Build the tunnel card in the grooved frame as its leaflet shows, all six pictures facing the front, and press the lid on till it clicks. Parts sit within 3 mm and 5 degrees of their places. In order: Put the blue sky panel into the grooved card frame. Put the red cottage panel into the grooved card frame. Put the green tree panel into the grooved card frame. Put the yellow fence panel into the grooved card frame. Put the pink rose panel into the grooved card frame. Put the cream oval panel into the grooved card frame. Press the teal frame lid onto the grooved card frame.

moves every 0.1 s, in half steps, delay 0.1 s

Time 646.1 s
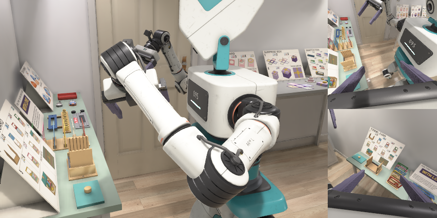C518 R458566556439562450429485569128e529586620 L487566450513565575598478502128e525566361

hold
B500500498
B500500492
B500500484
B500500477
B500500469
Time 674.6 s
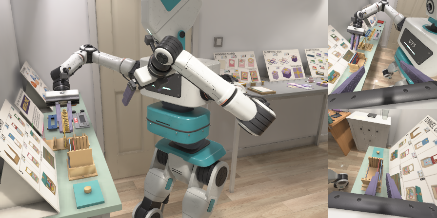C518 R400608517524572434406500466026e404550632 L483566490468565569579478557128e565566438

R412500561508500502500
R412500563508500502500
R412500563508500502500
R412500563509500505500
R412500561509498505500e496502493
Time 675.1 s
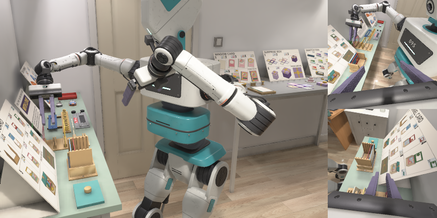C518 R379608533522576439406500466026e406553636 L483566490468565569579478557128e565566438

R412500561510500503500
R414502561510500503500
R417500558507500504500
R436500544507500504500
R457502529
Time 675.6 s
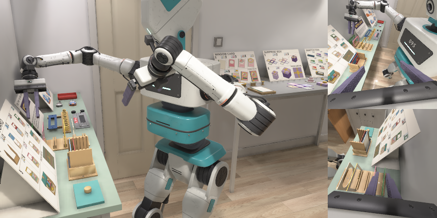C518 R357608549521580444406500465026e404552631 L483566490468565569579478557128e565566438

R477500514
hold
hold
hold
R501510496
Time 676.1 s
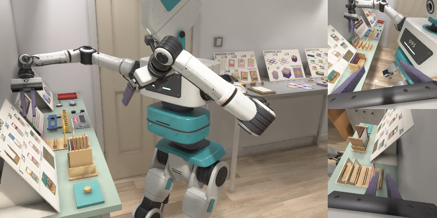C518 R354608551521581445406500465026e403551630 L483566490468565569579478557128e565566438

R503522490
R506536487e498496493
R506542485500500500494e497492489
R503536488e496498491
R502526492e495506495
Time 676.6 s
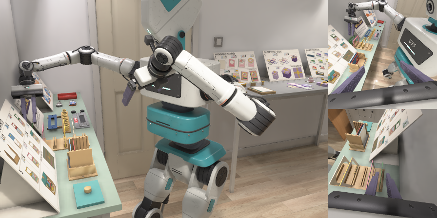C518 R355617548521581445406500465026e402551628 L483566490468565569579478557128e565566438

R501514496
hold
hold
R502500501500500500480
hold
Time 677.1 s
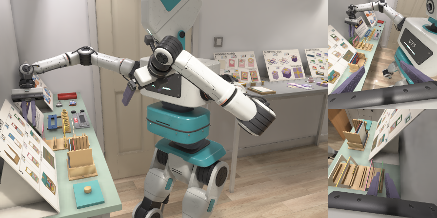C518 R356618547520581445406500465001e402551628 L483566490468565569579478557128e565566438

hold
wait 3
R498482499
R498462499
R500438500
R502420501
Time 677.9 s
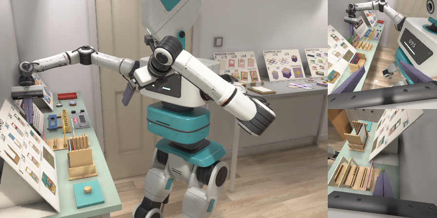C518 R356613547521581445406500465001e403549628 L483566490468565569579478557128e565566438

R504406501
R511404499
R540422499
R569448498
R586476489502500501500
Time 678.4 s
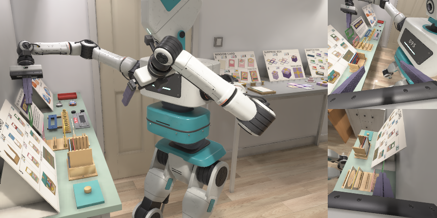C518 R362589547520581445406500465001e407544633 L483566490468565569579478557128e565566438

R595496472e513524537
R593502455502500499500
R586502445502500499500
R581502440502498501500
R582502438502498501500
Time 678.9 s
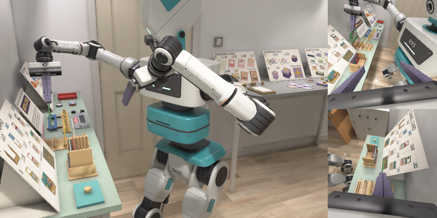C518 R386588536519583447406500466001e409543637 L483566490468565569579478557128e565566438

R580500435502500499500
R580500435504500499500
R580502435e499454452
R578502435502500501500e500456446
R567506431
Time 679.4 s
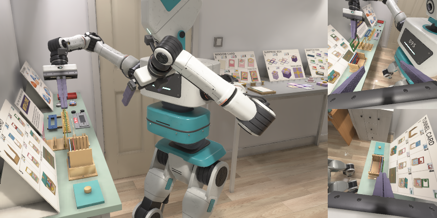C518 R409589518518585450406500465001e409530624 L483566490468565569579478557128e565566438

R553510430
R535510441
R521508456
R509504475
hold
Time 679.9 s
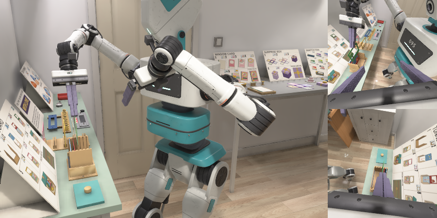C518 R419591503518585451406500465001e409523611 L483566490468565569579478557128e565566438

R500500500500500500500
hold
hold
R500504500
R500510500
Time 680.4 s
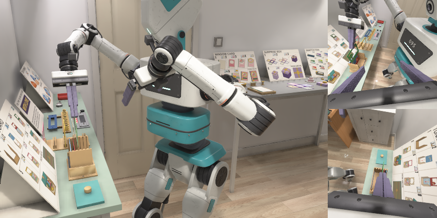C518 R420591503518585451406500465001e409523611 L483566490468565569579478557128e565566438

R500512500
R498512499
R498512499
R500510500
R501508498
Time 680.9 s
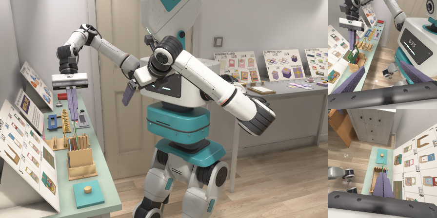C518 R419594503518585451406500465001e409524610 L483566490468565569579478557128e565566438

R501504496
R501504498498500499500
R499506502494500498500
R496506505492500498500
R496506505492500498500
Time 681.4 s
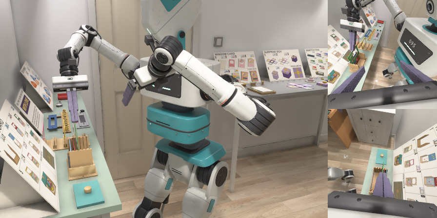C518 R419596503519583448406500465001e408526612 L483566490468565569579478557128e565566438

R498506506493500496500
hold
hold
hold
R500514500
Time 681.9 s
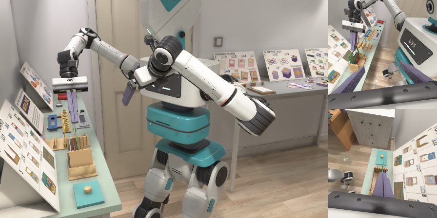C518 R419597504520581445406500465001e407528615 L483566490468565569579478557128e565566438

R499530502
R500548500
R498560499
R500558500
R500550500
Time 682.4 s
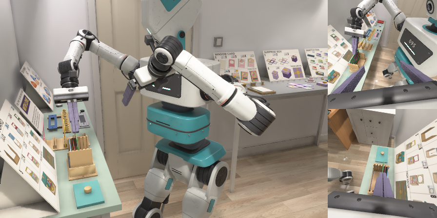C518 R419611504521581445406501465001e405531612 L483566490468565569579478557128e565566438

R500538500
R499526502499500502513
R500512500
R500504500
hold
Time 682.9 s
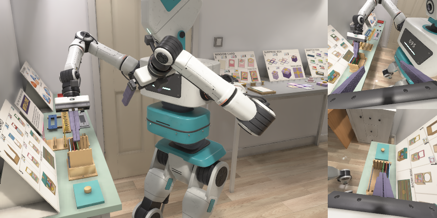C518 R419616504520581445406499465013e404532610 L483566490468565569579478557128e565566438

hold
hold
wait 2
R494486513500500500508
R486472529498500499512e501518548
R470472556
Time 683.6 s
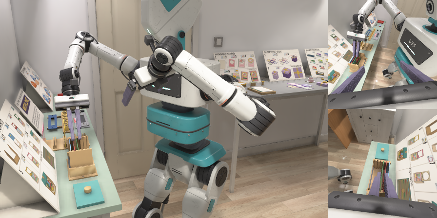C518 R418613507520581444406499465014e404533616 L483566490468565569579478557128e565566438

R453478578497500497500
R448486589495500496500
R448494591493500496500
R445496593492498498500
R445498593494498498500
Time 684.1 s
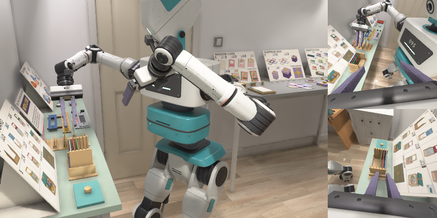C518 R402609534522576439406499465026e410558644 L483566490468565569579478557128e565566438

R445498593497500497500
R443498592497500497500e536604529
R446498591495500496500e536578520
R449498587496500499500
R460498570498500499500
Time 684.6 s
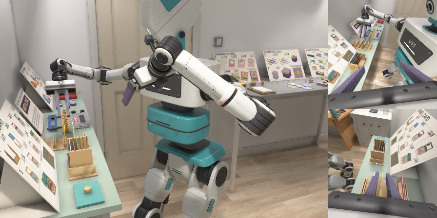C518 R390608556524571434406500465026e421586652 L483566490468565569579478557128e565566438

R472498548499500498500
R485498525
hold
hold
hold
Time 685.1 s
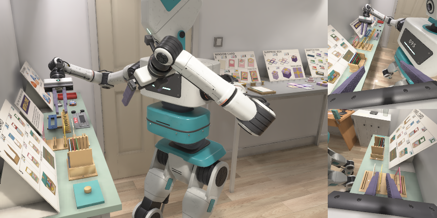C518 R386607563525571434406500465026e422589653 L483566490468565569579478557128e565566438

R501510496
R502522492
R504534487
R506542485499500502494
R503538488
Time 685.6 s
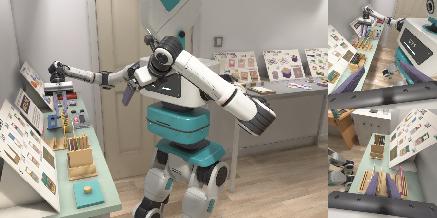C518 R387614560524571434406500465026e423591653 L483566490468565569579478557128e565566438

R502526492500500500500
R501514498
hold
R500500500
R500500500500500500480
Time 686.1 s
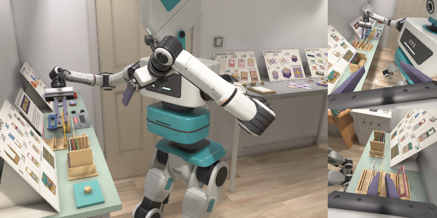C518 R387618559524571434406500465020e424592653 L483566490468565569579478557128e565566438

R500500500
hold
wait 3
R500482500
R500462500
R502438494
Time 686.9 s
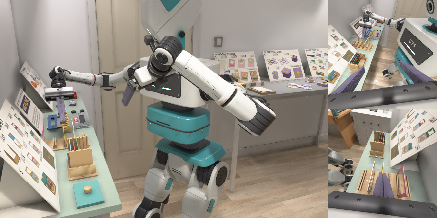C518 R387615559524571434406500465001e423590653 L483566490468565569579478557128e565566438

R505420489
R515412477
R525412463502500501500
R538428446
R550448433502500501500
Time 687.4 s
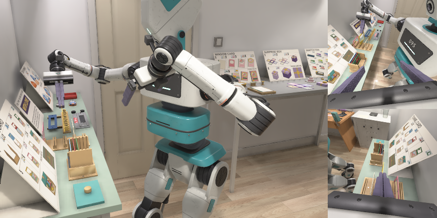C518 R391593553524572435406500465001e415576650 L483566490468565569579478557128e565566438

R554472424502500501500
R559488417502500501500
R561498415502500501500e484412469
R562502418502500501500e485416458
R560502417502500501500e484418446
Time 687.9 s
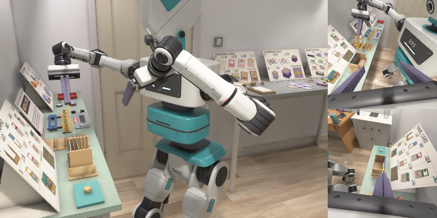C518 R407588531523575438406500465001e410551642 L483566490468565569579478557128e565566438

R559502417
R552506419500500500500
R542510424
R530510438
R519508455
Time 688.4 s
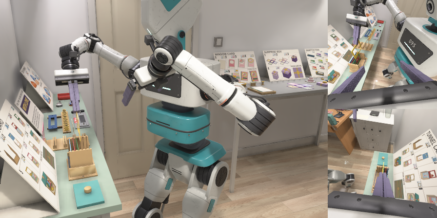C518 R421590509523576440406501465001e408532623 L483566490468565569579478557128e565566438

R508504477
hold
hold
hold
hold
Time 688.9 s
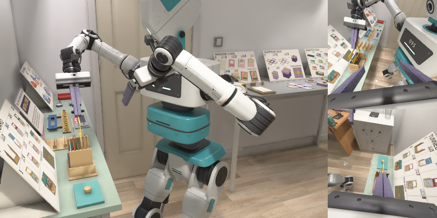C518 R422590504523576439406500465001e407530620 L483566490468565569579478557128e565566438

R500504500
R500508500
R500510500
R500512500
R500512500
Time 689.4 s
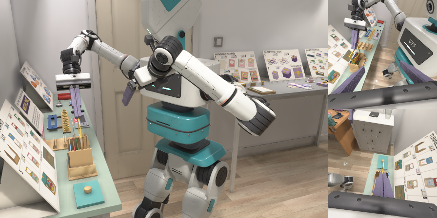C518 R422592504523576439406500465001e407531620 L483566490468565569579478557128e565566438

R500510500499500502500
R500508500
R501506496
hold
R498504499496500499500
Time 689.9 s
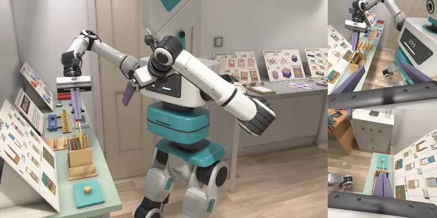C518 R423595504522576439406500465001e407531619 L483566490468565569579478557128e565566438

R497506503495500496500
R496508505493500496500
R498508506492500498500
R498506506494500498500
hold
